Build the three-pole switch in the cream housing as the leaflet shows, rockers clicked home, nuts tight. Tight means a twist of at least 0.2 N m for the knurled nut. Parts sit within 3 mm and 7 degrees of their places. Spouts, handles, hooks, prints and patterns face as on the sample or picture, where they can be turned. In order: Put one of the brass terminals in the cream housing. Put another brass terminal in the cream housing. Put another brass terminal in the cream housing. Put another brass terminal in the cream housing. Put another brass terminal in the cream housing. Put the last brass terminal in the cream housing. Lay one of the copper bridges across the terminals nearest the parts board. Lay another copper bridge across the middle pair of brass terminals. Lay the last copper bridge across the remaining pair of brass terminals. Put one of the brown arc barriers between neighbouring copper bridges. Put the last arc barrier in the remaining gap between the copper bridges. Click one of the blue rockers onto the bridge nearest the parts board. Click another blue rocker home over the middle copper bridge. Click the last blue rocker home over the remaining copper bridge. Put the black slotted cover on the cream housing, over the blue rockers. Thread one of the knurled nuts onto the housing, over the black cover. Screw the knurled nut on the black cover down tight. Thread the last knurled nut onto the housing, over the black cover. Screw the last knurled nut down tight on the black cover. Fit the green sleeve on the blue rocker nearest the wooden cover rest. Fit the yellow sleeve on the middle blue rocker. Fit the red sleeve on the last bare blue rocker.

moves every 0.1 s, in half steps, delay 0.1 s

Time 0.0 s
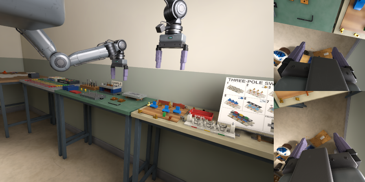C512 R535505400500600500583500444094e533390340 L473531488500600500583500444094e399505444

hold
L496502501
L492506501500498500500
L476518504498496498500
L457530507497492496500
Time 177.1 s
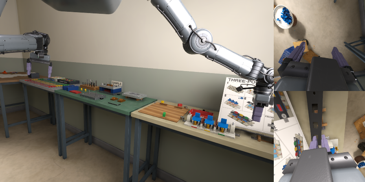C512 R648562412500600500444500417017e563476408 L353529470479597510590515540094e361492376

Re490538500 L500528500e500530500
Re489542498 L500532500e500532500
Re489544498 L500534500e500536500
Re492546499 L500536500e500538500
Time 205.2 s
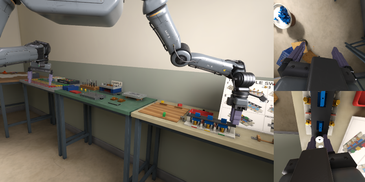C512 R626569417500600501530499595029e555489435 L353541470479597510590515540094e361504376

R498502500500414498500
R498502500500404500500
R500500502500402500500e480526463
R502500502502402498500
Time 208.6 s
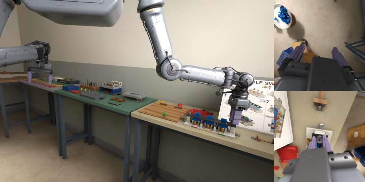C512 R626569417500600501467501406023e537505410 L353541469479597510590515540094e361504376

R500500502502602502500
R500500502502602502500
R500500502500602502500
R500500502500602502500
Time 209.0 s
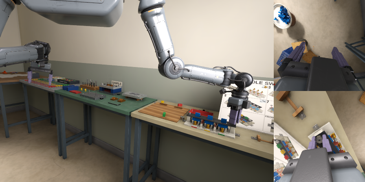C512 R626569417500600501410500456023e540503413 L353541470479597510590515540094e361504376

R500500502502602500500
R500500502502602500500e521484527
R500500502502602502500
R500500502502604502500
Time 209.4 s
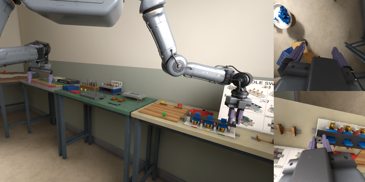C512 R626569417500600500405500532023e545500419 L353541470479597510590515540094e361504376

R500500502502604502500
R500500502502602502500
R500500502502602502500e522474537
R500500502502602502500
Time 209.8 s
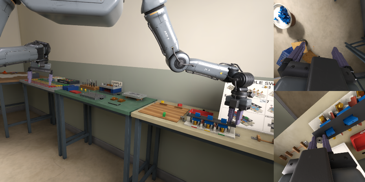C512 R626569417500600501455500589023e550495428 L353541470479597510590515540094e361504376

R500500502502602502500
R500500502502602502500
R500500500502602502500e516474524
R500498500500602502500
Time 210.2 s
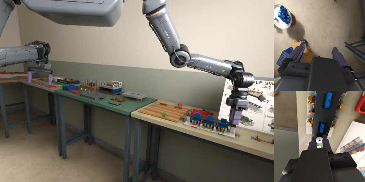C512 R626569417500600501531499595023e554489435 L353541470479597510590515540094e361504376

R500498500500600502500
R500498500500586500500
R500498500500568500500e517472519
R500498500502538502500
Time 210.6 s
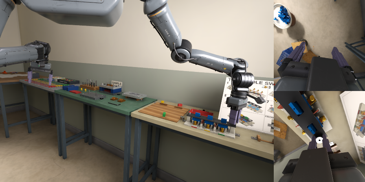C512 R626569417500600500587499550023e558483440 L353541470479597510590515540094e361504376

hold
R500498500500500500500
R500498500500500500500
hold
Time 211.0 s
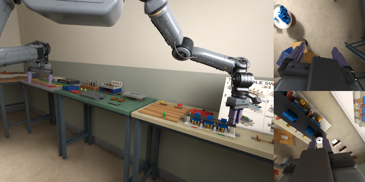C512 R626569417500600501594499534023e559481441 L353541470479597510590515540094e361504376

hold
hold
hold
hold
hold
R500496500500500500510
R500496500500500500506
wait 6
R500500500500484500500e505496503
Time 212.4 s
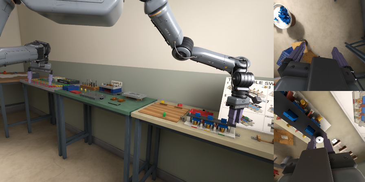C512 R626569417500600501594499534029e559480441 L353541470479597510590515540094e361504376

R498502500500458500500e505496503
R500500500500434500500
R500500500500414500500
R500502498500404498500
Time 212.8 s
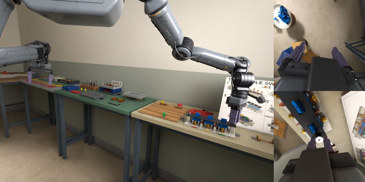C512 R626569417500600501574499567029e559481441 L353541470479597510590515540094e361504376

R500502500500402498500
R498500500500402500500e482528477
R500500500500400500500e478534467
R500502500500400500500
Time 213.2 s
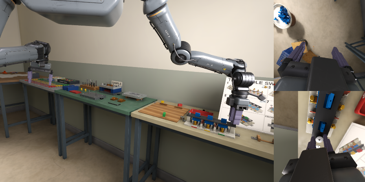C512 R626569417500600501507499600029e556486437 L353541470479597510590515540094e361504376

R500500500502402498500
R500498500502402498500
R500500500500402500500e480530463
R500502500500402500500
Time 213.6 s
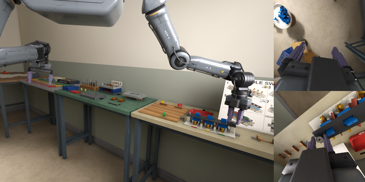C512 R626569417500600501436499577029e552492431 L353541470479597510590515540094e361504376

R500500500500402498500
R500500500502402498500
R500500500502402500500
R502500500500402500500
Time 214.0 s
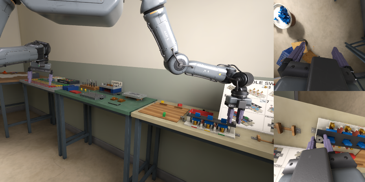C512 R626569417500600501401500511029e547498422 L353541470479597510590515540094e361504376

R500500500500402498500
R500500500502402498500
R500502500500402500500
R502500500500404498500
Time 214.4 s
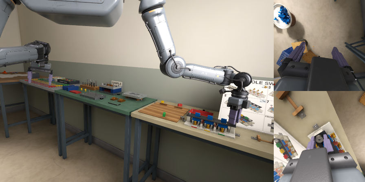C512 R626569417500600501421500438029e542502415 L352541470479597510590515540094e361504376

R500500500502402498500
R500500500502402500500
R500500500500404498500
R502498500500410498500
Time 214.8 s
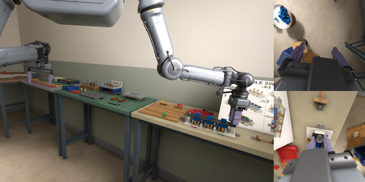C512 R626569417500600501486501401029e538505411 L353541470479597510590515540094e361504376

R500500500500424500500
R500500500500450500500
R500500500500478500500
hold
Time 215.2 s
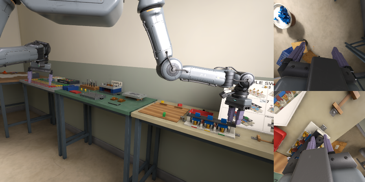C512 R626569417500600501534501406029e536505409 L353541470479597510590515540094e361504376

hold
R500500500502502500471
hold
R500500500500500500500
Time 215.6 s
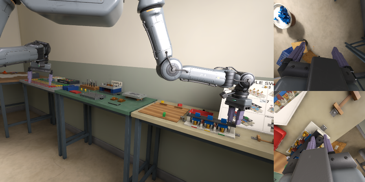C512 R626569417500600501534501406029e536505409 L353541470479597510590515540094e361504376

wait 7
R500502502
hold
hold
R500502502500528500500
R500502502500558500500
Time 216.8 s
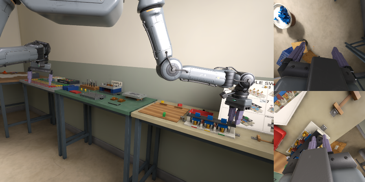C512 R626569417500600501532501405023e536505409 L353541469479597510590515540094e361504376

R500502502500580500500
R500502502500596502500
R500502502500600502500
R500502502500602502500
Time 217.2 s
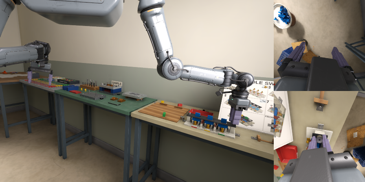C512 R626569417500600501468501405023e538505411 L353541469479597510590515540094e361504376

R500502502500602500500
R500502502500602500500
R500500502502602502500
R500500502502602502500
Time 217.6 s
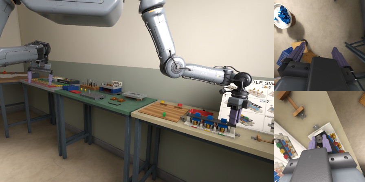C512 R626569417500600500411500454023e541503415 L353541469479597510590515540094e361504376

R500500502502602502500
R500500502500602500500
R500500502500602502500
R500500502502602502500
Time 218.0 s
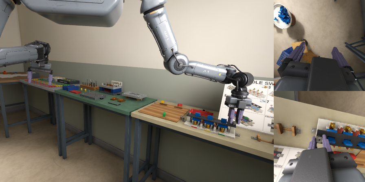C512 R626569417500600500405500530023e547499422 L353541470479597510590515540094e361504376

R500500502502602500500
R500500502502602502500
R500500502502602502500
R500500502500602502500
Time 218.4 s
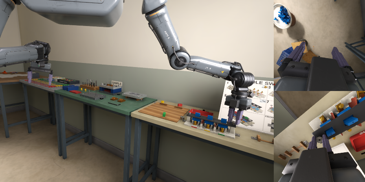C512 R626569417500600501453500588023e552492431 L353541470479597510590515540094e361504376

R500500502500602502500e516476524
R500500500502602500500
R500500500502602500500
R500500500502602502500
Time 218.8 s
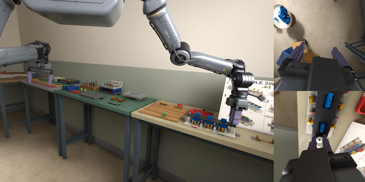C512 R626569417500600501529499596023e555487437 L353541470479597510590515540094e361504376

R500500500502602502500
R500500500500598502500
R500500500500584502500
R500500500500566500500e516472514
